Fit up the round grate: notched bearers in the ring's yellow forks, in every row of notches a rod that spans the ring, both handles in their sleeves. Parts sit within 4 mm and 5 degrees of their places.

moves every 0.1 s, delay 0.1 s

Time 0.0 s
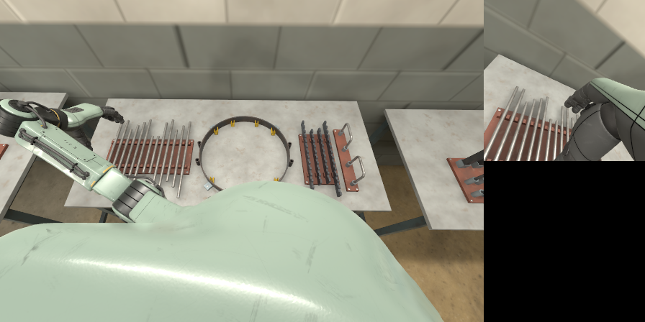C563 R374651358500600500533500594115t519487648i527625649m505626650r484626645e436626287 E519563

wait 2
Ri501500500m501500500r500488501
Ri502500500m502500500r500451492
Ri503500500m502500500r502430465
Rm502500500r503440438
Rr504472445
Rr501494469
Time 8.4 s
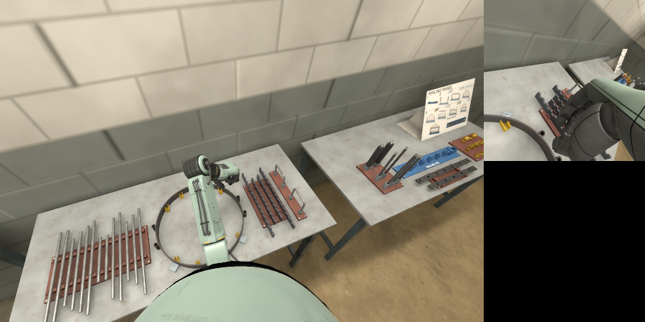C549 R484685383500600500571500570016t519539649i530573650m508574650r486548579e487659281 E497549

R550511517500508499500
R549513516500508499500
R549515516501508499500
R549516515501508500500
R548519513501508500500
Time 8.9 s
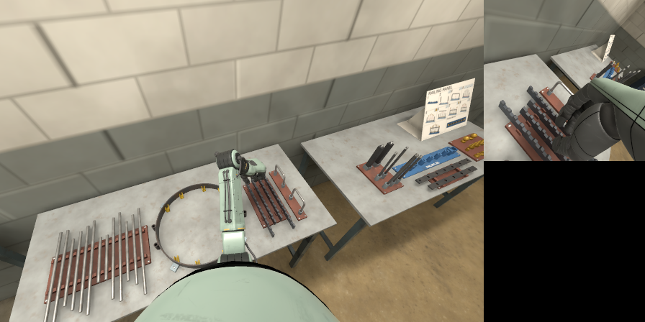C549 R512691392500600500581500559016t519539649i530573650m508574650r486548579e495656288 E497549

R546523513501508499500
R544528511500508499500
R540532509501508499500
R533539504501507499500
R524541501501507500500
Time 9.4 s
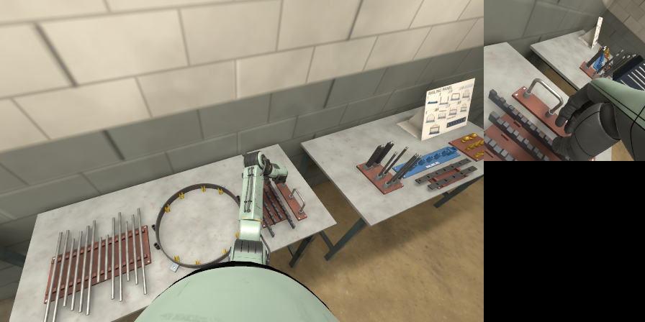C549 R537706398500600499589500546016t519539649i530573650m508574650r486548579e504652295 E497549

R514535498501506500500
R505525497501504499500
R500514497
hold
hold
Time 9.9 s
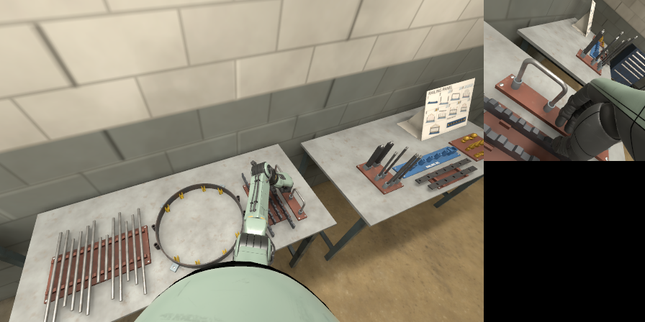C549 R545722398500600500593500538016t519539649i530574650m508574650r486548579e506650298 E497549

hold
R494501497
R490503495
R492509496
R496513499t500503500i500499500m500499500
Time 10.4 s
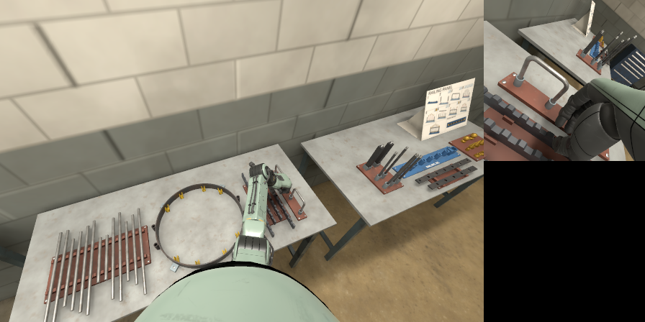C549 R543723396500600500593500538016t519539649i530574650m508574650r486548579e505651296 E497549

R499513500t500506500i500496500m500496500
R501510500t500506500
R501506500t500505500i500496500m500495500
R500503500t500500499i500496500m500495500
R500501500t500500499i500496500m500495500
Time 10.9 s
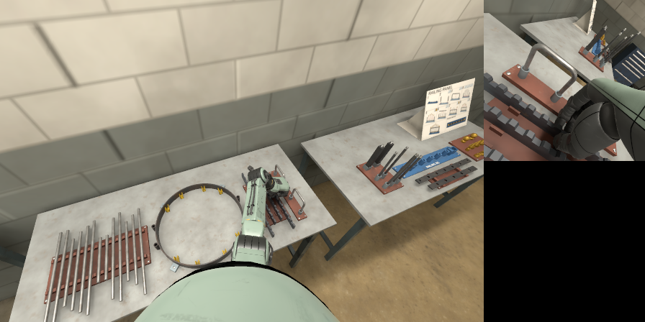C549 R542729396500600500593500538007t519543649i530570650m508570650r486548579e505651297 E497549

Ri500495500m501500500
Rt501509498i500498499m500498498r500500499
Rt502517495i499496498m499495497r500500497
Rt502523492i498493496m499491496r500500496
Rt502521493i498492496
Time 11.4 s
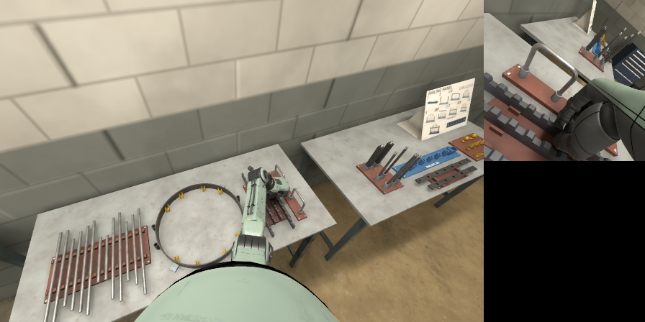C549 R542729396500600500593500538004t520544648i531567650m508567649r486548578e505651297 E497549

Rt502519493i498491496r500500497
Rm499491496r500500497
R501496500r500500497
R500489500r500501497
R499477501r500501497
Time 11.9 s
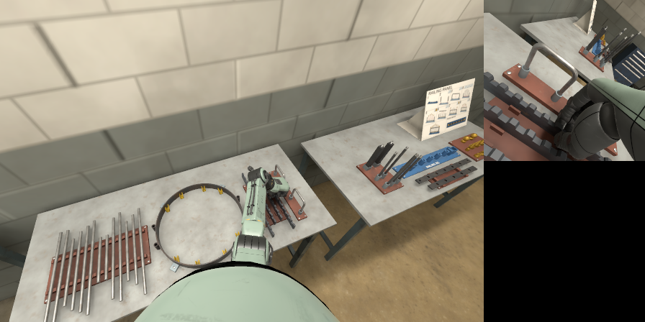C549 R542729396500600500593500538003t519546648i530568649m508568650r487549573e505651297 E497549

R496466499
R480465492r500501497
R463473486
R453484483
R449491482r500502499
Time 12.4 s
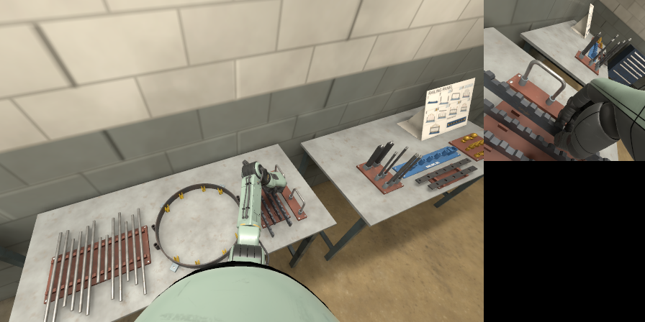C549 R533715393500600501593500538003t519546648i530568649m508568650r486550569e501655291 E497549

R449496481
R449497481
R450498481
R449499481
R448499482
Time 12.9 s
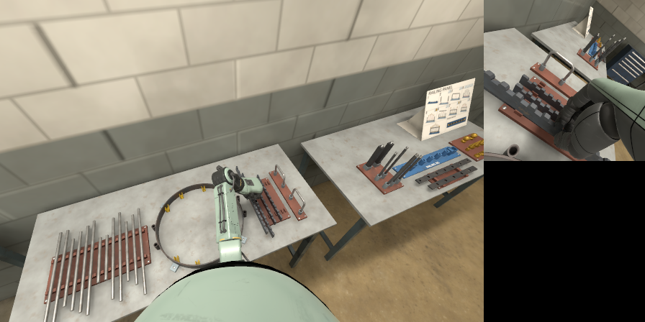C549 R506713382501600501593499538003t519546648i530568649m508568650r486552568e492659281 E497549

R449499482
R450500481
R450502481
R451506482
R455509484
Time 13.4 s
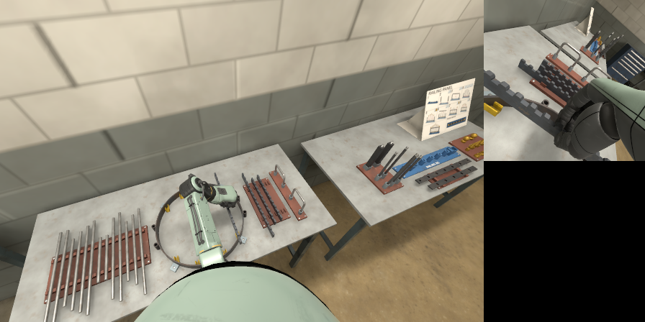C549 R478714372501600501593499538003t519546648i530568649m508568650r486552568e484660277 E497549

R468513489
R483514493
R494509496
R499501499
hold
